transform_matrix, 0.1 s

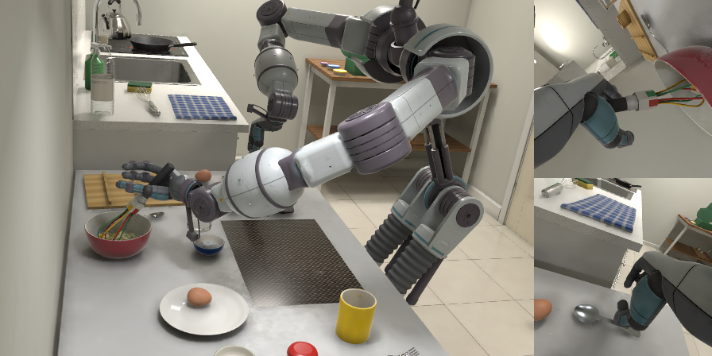R 432 -341 91, 23 -2 -97, -8 -100 1, 18, tips 24 32 133, 25 85 135, 9 54 93. L 853 164 198, 98 -17 6, 17 99 0, 58, tips 21 -19 153, 29 -97 155, 6 -97 154. Base. Camera 853 1611 808, -23 -90 -37, -97 20 11
right matrix: 0.971 -0.081 0.225 0.432 -0.077 -0.997 -0.024 -0.341 0.226 0.006 -0.974 0.091; gripper: 0.018; thumb: 0.024 0.032 0.133; index: 0.025 0.085 0.135; middle: 0.009 0.054 0.093
left matrix: 0.057 0.166 0.984 0.853 -0.010 0.986 -0.166 0.164 -0.998 -0.001 0.058 0.198; gripper: 0.058; thumb: 0.021 -0.019 0.153; index: 0.029 -0.097 0.155; middle: 0.006 -0.097 0.154
base: 0.000 0.000 0.000

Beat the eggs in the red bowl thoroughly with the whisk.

right thumb: 0.024 0.031 0.133
left matrix: -0.014 0.157 0.987 0.851 0.002 0.988 -0.157 0.164 -1.000 0.000 -0.014 0.192; middle: 0.006 -0.097 0.155
